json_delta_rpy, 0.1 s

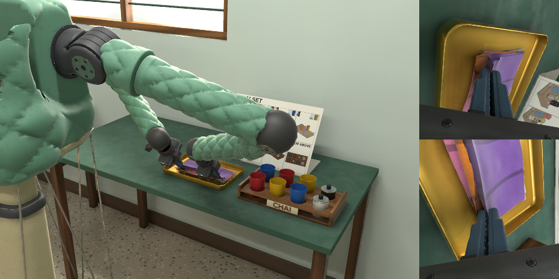R 536 -404 821, 63 -6 -77, 77 -7 64, 2. L 552 -221 823, 63 -5 -77, 77 -6 64, 2. Base. Camera -855 -1087 1626, 82 42 -39, 46 -89 1

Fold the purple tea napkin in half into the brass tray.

{"right": {"position": {"x": -2.0, "y": 0.1, "z": 0.7}, "grip": 0.04}, "left": {"position": {"x": -2.0, "y": 0.1, "z": 0.1}, "rotation": {"roll": 0.0, "pitch": -0.3, "yaw": 0.0}, "grip": 0.04}}
